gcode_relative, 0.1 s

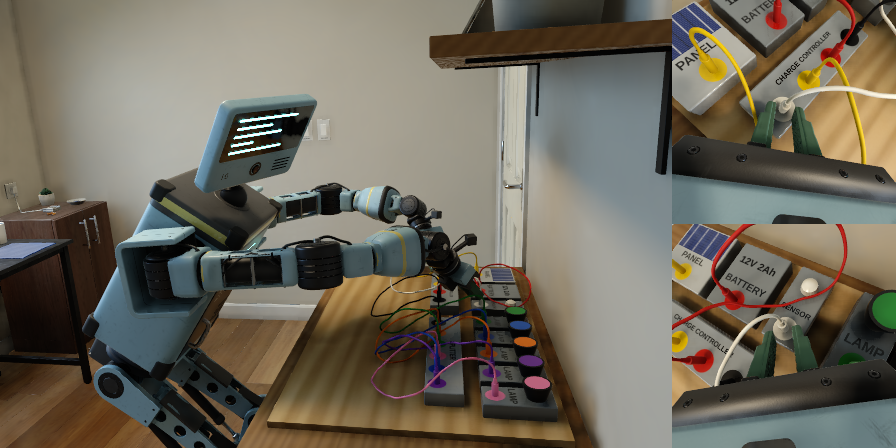R 752 54 84, 52 43 -74, 65 -76 1, 22. L 659 290 74, 35 -58 -74, -86 -51 -1, 22. Base. Camera 663 -1324 631, -18 95 -25, 98 17 -6

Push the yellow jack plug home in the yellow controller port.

T1 G91 G1 X-6.3 Y-15.9 Z12.7 A0.0 B-0.1 C0.8 S22.0
T2 G91 G1 X-1.9 Y2.8 Z6.2
